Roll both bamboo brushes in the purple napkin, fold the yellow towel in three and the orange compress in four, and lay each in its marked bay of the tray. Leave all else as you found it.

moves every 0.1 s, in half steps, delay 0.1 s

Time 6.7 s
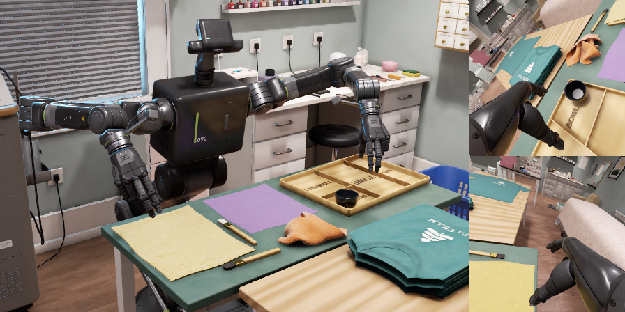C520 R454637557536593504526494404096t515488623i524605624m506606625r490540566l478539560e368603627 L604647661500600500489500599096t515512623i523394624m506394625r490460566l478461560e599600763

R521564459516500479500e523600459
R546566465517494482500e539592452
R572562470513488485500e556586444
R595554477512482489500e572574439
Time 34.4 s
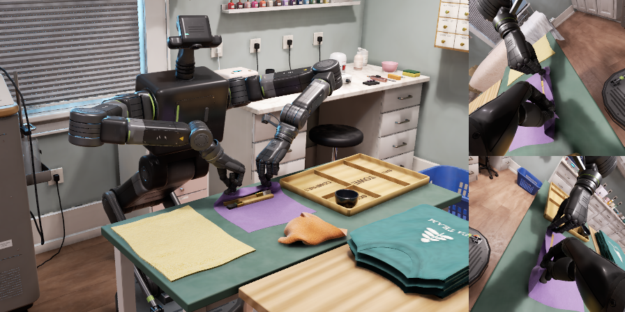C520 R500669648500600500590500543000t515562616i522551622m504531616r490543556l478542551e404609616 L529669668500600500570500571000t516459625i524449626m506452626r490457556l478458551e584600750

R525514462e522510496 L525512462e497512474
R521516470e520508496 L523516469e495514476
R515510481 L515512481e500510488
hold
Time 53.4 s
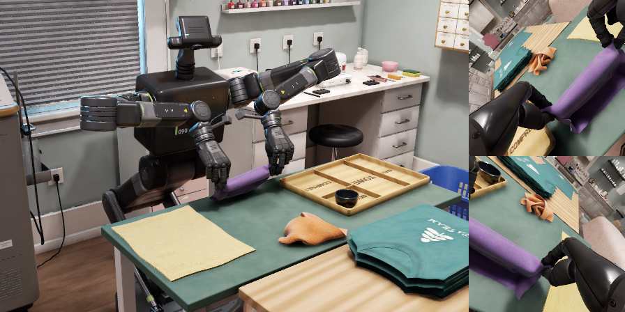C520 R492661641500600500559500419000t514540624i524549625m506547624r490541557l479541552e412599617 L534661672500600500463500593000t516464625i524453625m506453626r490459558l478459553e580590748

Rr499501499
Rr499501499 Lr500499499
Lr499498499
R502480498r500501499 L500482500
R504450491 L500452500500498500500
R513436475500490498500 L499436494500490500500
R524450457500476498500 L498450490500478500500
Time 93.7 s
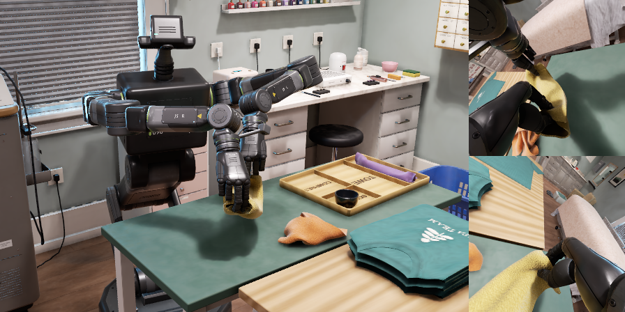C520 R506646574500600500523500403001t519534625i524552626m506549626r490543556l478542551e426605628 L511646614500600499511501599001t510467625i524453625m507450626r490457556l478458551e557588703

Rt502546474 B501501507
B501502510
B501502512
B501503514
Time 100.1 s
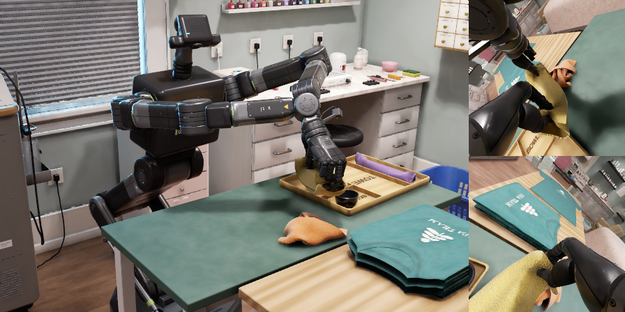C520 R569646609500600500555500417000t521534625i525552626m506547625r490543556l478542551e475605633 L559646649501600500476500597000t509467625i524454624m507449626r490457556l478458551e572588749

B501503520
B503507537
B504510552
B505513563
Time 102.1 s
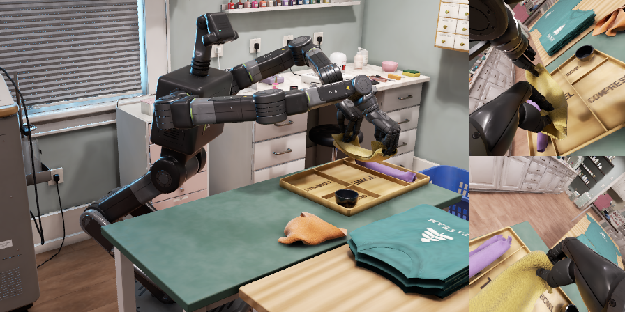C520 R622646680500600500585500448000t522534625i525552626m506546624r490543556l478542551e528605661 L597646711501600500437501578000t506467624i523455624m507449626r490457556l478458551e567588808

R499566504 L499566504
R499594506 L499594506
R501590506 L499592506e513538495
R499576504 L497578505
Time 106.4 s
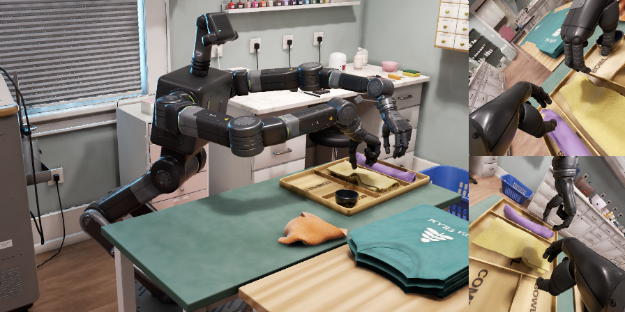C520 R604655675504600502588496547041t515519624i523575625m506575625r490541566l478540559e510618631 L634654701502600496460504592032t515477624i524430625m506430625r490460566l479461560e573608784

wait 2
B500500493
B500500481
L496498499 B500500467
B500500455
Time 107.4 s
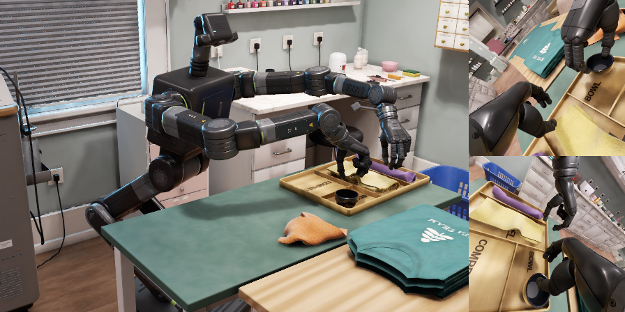C520 R589655651504600502595496531041t515519624i523575625m506575625r490541566l478540559e489619624 L624654671502600496477504597032t515477624i524430625m506430625r490460566l479461560e578609763

R498496502 B500500419
B500500421
B500500424
B500500429
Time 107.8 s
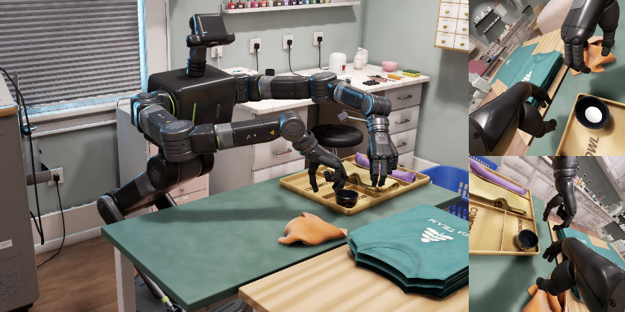C520 R565655624504600501599496509041t515519624i523575625m506575625r490541566l478540559e461618620 L603654636501600496499504600032t515477624i524430625m506430625r490460566l479461560e579608736

B500500438
B500500449
B500500461
B500500475
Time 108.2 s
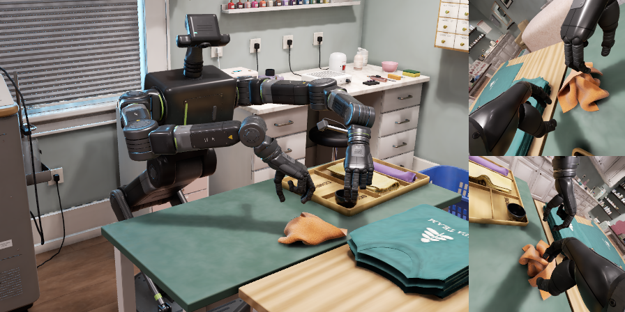C520 R541655607504600500599496491041t515519624i523575625m506575625r490541566l478540559e438618621 L581654611500600496517504598032t515477624i524430625m506430625r490460566l479461560e575608714

B500500488
hold
hold
hold
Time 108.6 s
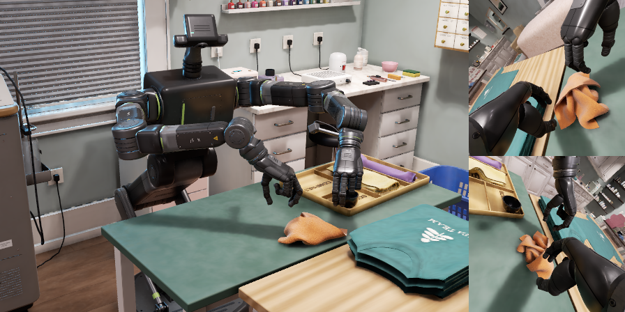C520 R534655603504600500599496486041t515519624i523575625m506575625r490541566l478540559e433619622 L574654606500600496522504597032t515477624i524430625m506430625r490460566l479461560e573608709

hold
R499518504500516500500 L499518504500502500500
R499538506500530500500 L499540506500504500500
R499554506500538500500 L501558506500506500500
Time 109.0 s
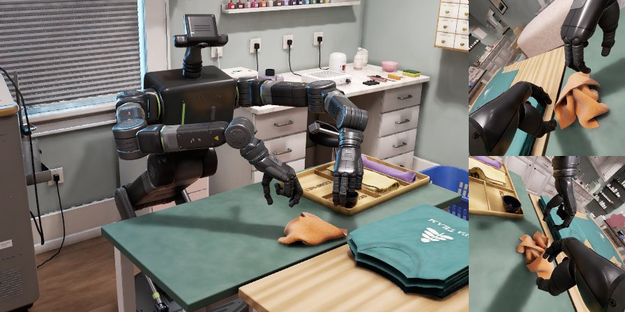C520 R534656603504600500599496484041t515519624i523575625m506575625r490541566l478540559e433619622 L574655606500600495522504597032t515477624i524430625m506430625r490460566l479461560e573609709

R501554504500532500500 L501558504500504502500
R499556504498520500500 L501560504
R499558504 L499560504
R499560504 L498560502
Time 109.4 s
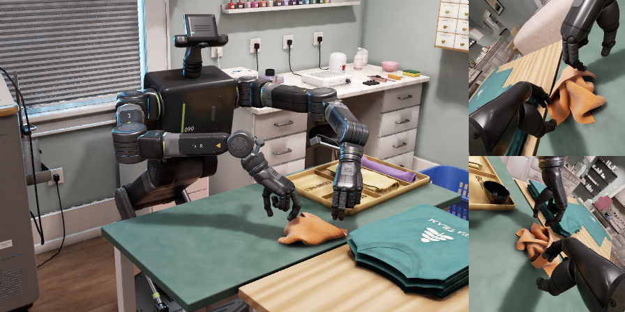C520 R535666604504600499593496464041t515519624i523575625m506575625r490541566l478540559e432622622 L575666607499600496525504597032t515477624i524430625m506430625r490460566l479461560e574616709

R498556502500500500500e505524503 L498554502e493528493
R498538502 L498538502e493516493
L498514502e495506495
hold
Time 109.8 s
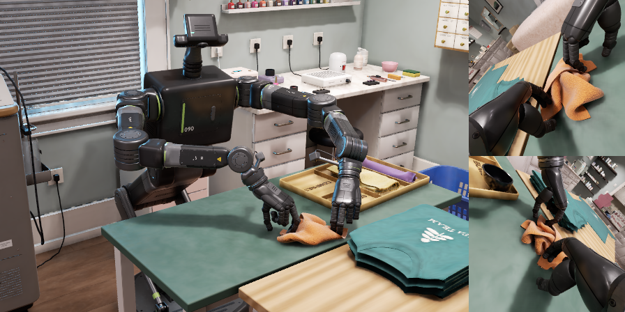C520 R535676604504600498593496463041t515518624i523575625m506575625r490541566l478540559e432626623 L575676607498600496525505597032t515477624i524430625m506430625r490460566l479461560e574620708

hold
hold
R502506500t500505500i500496500m500495500 L498506500t500495500i500505500m500505500
R504506499 L497508496
R506508499i500496500m500495500 L497508494t500494500i500506500m500505500
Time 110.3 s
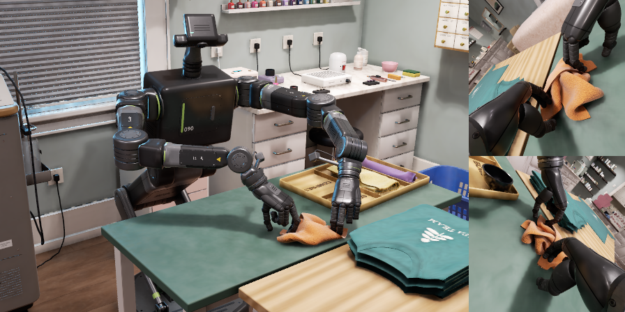C520 R535676604504600498593495463040t515519624i523574625m506574625r490541566l478540559e432626623 L575676607499600495525505597031t515476625i524431626m506430625r490460566l479461560e573621708

R506508499t500505500i500496500m500495500 L497508494t500495500i500506500m500505500
R506508497i500496500m500495500 L497508496t500494500i500506500m500504500
R506508497t500505500i500496500m500496500 L497508496t500494500i500506500m500504501
R504508499t500505500i500497500m500496500 L497508496t500494499i500506499m500504500
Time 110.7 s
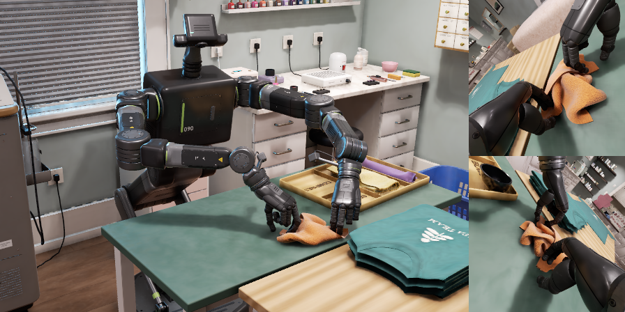C520 R536676603504600498593495463031t515522625i523569625m506568625r490541566l478540559e434627623 L574676605498600495525505597019t515471625i524438626m506437625r490460566l479461560e572621706

R504508499t500506500i500497501m500496501 L497508494t500493499i500507499m500505500
R506508499t500506500i500497501m500496501 L497508496t500494500i500506500m500505500
R506508499t500507499i500496500m500495500 L498508498i500505500
R506508499t500506500i500495500m500495500 Lt500495500i500505500m500504501
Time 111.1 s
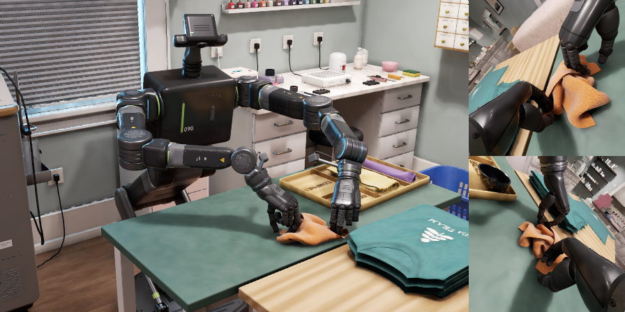C520 R537676603504600498593495463021t515527625i523563625m506563625r490541566l478540559e435627623 L574676604498600495525505597006t515465625i524445625m506444625r490460566l479461560e570622705

R504508499t500506500i501496500m500495500 L498508502t500492499i500506499m500504500
R504508499t500505500i501496500m500496500 Lt500491499i500506499m500505500
R502508500t500508499i500496500m500495500 Lt500496499i499502500m500506500
R502508500t500509499i500495500m500495500 Lt501487496i498506498m500504498
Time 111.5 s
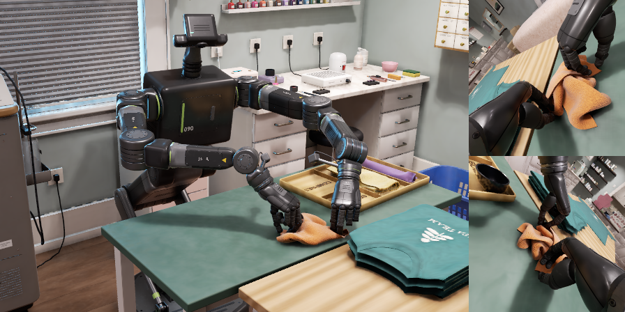C520 R539676602504600498593495463012t515530625i524558625m506557625r490541566l478540559e436627623 L574676603499600495524505597002t515464626i525448626m506447626r490460566l479461560e570622704

Rt500508499i500495500m500495500 Lt503470488i495514494m499512493r500500498l500500498
Rt500503499i500495500m499500500 Lt506456476i493521489m498518488r500500497l501500497
R496504503i500495500m500501500 L499504504t507453472i493523488m497519487
R496484503i500494499 L501482504r500500497l501499497
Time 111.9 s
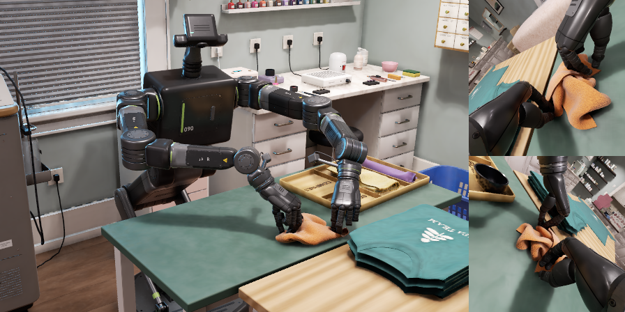C520 R539676602504600498593495463005t515533626i524552626m506555626r490541566l478540559e437627623 L574676603499600495525505597000t514461625i524451625m507450624r490460564l479461558e570622704

R498458502t502520494i498493497m499492497r500500499l501500499 L501458504i495514492r500500497
R498436502t504534485i495487493m498484492r500500497l501500497 L498434502m498519488l500500498
R498428502t506541476i494483490m498479488 L497428505t508459474r500500497l500500498
R496452503i496482489m501484490r500500497l500500497 L497450505m498520488l500500498
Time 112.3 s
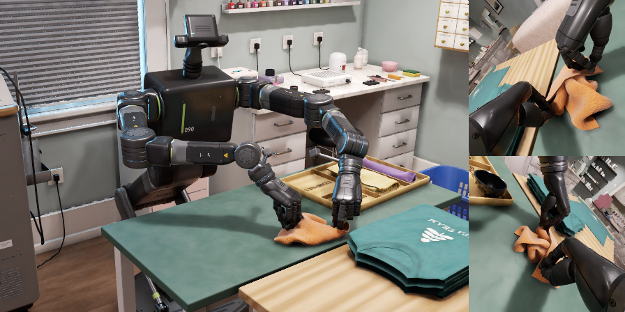C520 R539670602504600498593496463000t513542623i521547624m504549623r490541564l479540558e437624623 L574671603499600496525504597000t513456624i522458623m506448624r491460561l479460555e571618705

R498476502r500500497l500500498 Lr499499497l500499498
Rt507533479r500500497l500500498 L498498502t507464477m498522487l500499498
Ri495482490r500500497l501501498 Li494516491m498522486
Rr500501497l501501498 Lr500499499l500499499
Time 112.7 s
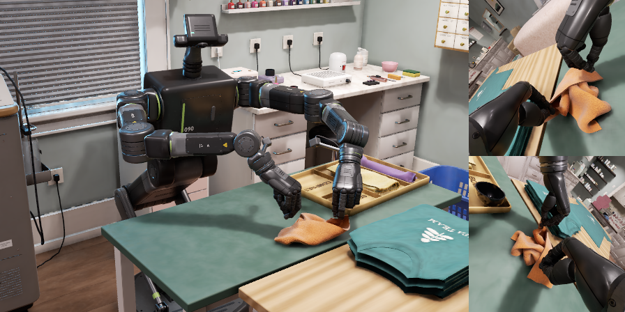C520 R539664602504600498593496463000t514547621i523548624m505548623r490540560l479540555e437621623 L574665603499600496525504597000t514450622i523456624m506447626r490459557l479459552e571616705

Rt506529482i495484491m500486491l500501498 Lm498522485l500499499
Rt504522488i497487494m499490495r500501497l500500498 Li493517490r500498499
Rt502516491i498491496m499493496l500500499 L498498502t507465477
R498500500t501509494i501495498m497499498r499500500
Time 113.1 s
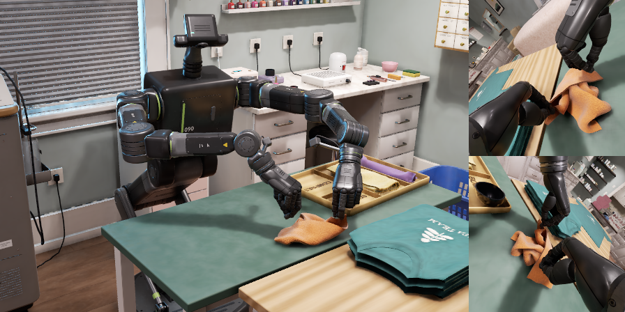C520 R539664602504600498593496463000t515547621i522550625m507548623r490541557l479541552e436621623 L574664604499600496525504597000t514449621i523455624m506449626r490458556l478458551e571615705

R495500497t500491499i503507500m498512501r500498503l501499503 Lm498519487
R491500496500498500500t500474503i503518502m501524504r500499506l500499507
R491500496t500472503i502521502m501523503l500499506 Lt500504502i500497501m500501500r500500501l500500501
R491500498500498500500t500481502i501517500m501514501r500500503 Lt500505502i500496501r500501504l501501503
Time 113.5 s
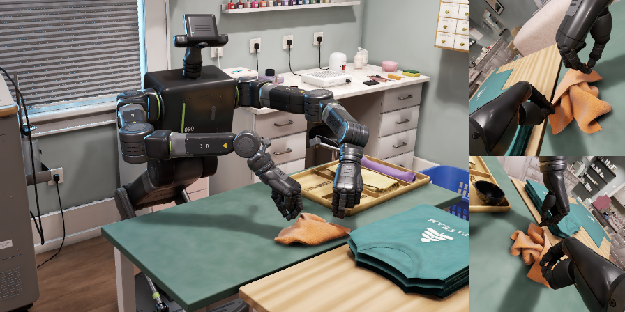C520 R538664602504600498593496464007t515537621i524558626m504561625r490540560l479540555e436621623 L574664603499600496525504597000t515449622i524455624m506450625r490457556l478458551e571615705

R493500497500498500500t500493501i499508499r500500502l500500502e498496500 Lt502490495i498503498m500508496r500502505l501502504
R491500498r500500502 Lt503486493i497507497m500510494r500501502l501501502
R491500496500498500500m501500500r500500502 Lt502485492i498507497m499511494r500499497l500499498
R491500496i499500500r500500502 Lt500492495i499504499m498507496r500499497l500499498
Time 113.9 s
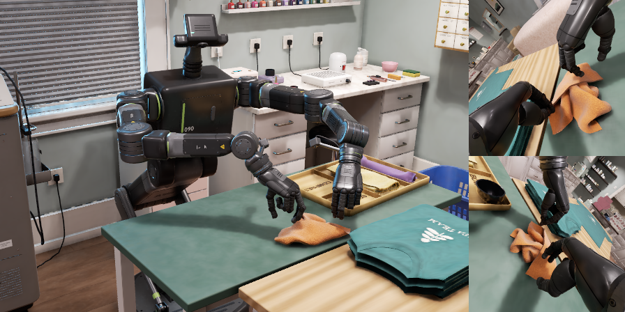C520 R537665601504600498594496465040t515519624i525574626m505575626r490540564l478539559e435621623 L574664603499600496525504597000t515450622i524453624m507449626r490459560l479460554e571615705

R493502495500498500500t500501500 Lt499497498i500501500m498505498r500499497l500499498
R496512499500498500500 Lt499501499i500499501m499502499r500499498l500499498
R496526501i499499499m500499499 Lt498505501i501496501m500500501
R498538502 Lr500501502l501501502
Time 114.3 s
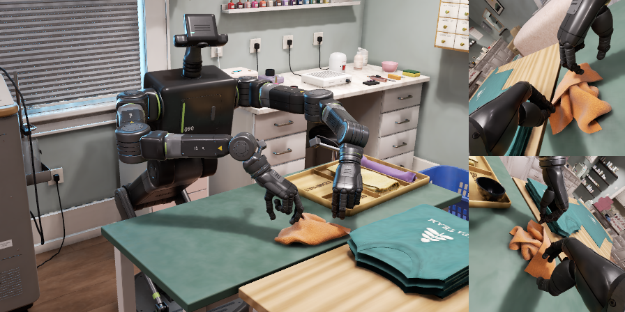C520 R536666600504600499594496466040t515519624i524574626m506574626r490540566l478539560e434622623 L574665603499600496525504597000t514451622i525453625m504449626r490457556l478458551e571615705

R498540502 Lt498503500i502497501r500501504l501502503
R500542502 Ll501502503
R500538502
R500528502 Lt498502500m499499500r500501501l500500501
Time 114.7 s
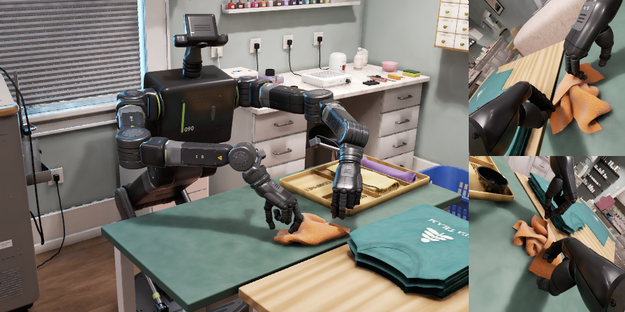C520 R536673600504600499594496466039t515520624i523573625m506573625r490540566l478539560e434626623 L574665603499600496525504597000t514453621i526450626m505450626r490458559l479460554e571615705

hold
Rm501501501
Ri501500501 Li499500500
hold
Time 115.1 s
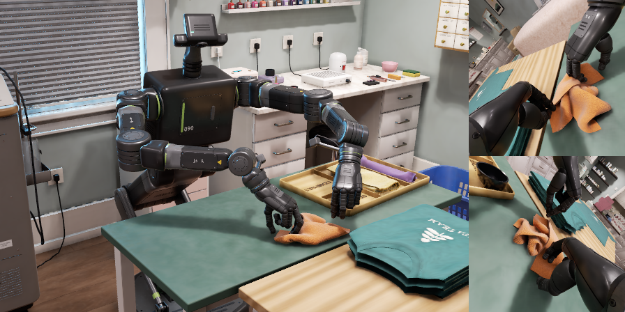C520 R536676599505600498594495466038t515520624i523573625m506573624r490540566l478539560e434627623 L574664604499600496525504597000t514453621i527450626m504449626r490459560l479460555e570615705

R496512503500500500500t500503500i500497500m500498501 L500496502t498503500m500498500
R497512505497500493500t500504501i500495500m500497501 L503494506t498511502i501493502m500492502r500500502l500500502
R499514504495500487500i500495500m500496501 L505490507500498498500t498522503i501483502m500480503r499500503l500500503
R500512502t500504500i500495500m500496500 L506488509t499524502i500480500m500479500r499500504l500500503
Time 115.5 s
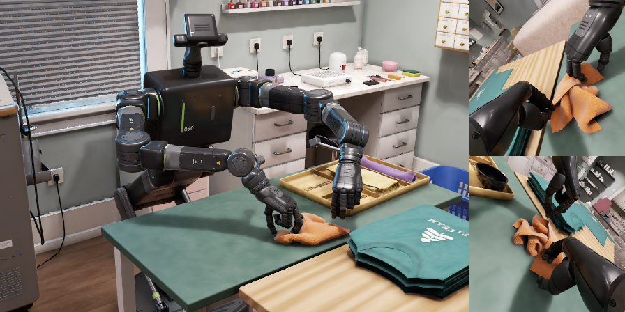C520 R536676599508600497594492466034t515522624i524571625m506570625r490540566l478539560e433628623 L574664604499600496525504597000t513456621i526448626m504447626r490459561l478460555e570615705

R502512502t500505500i500495500m500496501 L506488509500498500500t501516501i500486499m501486499r500500502
R506514499t500506500i500495500m500496500 L508492509500498500500i499489498m502494498r500500502l500500501
R508512498i500495500m500495500 L508492509500496500500i499496498m502499499
R506512499t500507500i500495500m500495500 L508490509i498500499l501501501
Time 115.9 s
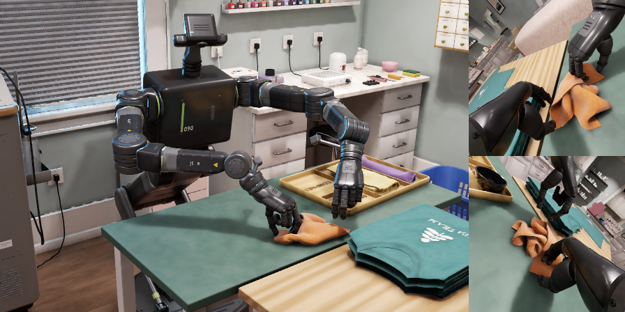C520 R537676599512599496593487466026t515524625i524565626m506565625r490540566l478539560e431629623 L575663605499600496523504597037t513479624i526428627m505426627r490459565l478460558e572614706

R506512499t501507500i500495500m500496501 L508488509500498500500t501500500r500501501
R504512499t501507500i500495500m500496501 L508488509500498500500m500501500
R504512501t500507499i500495500m500496500 L504488509500498500500t501499501
R504512501t500507499i500495500m500496500 L506490509500496500500t501499501
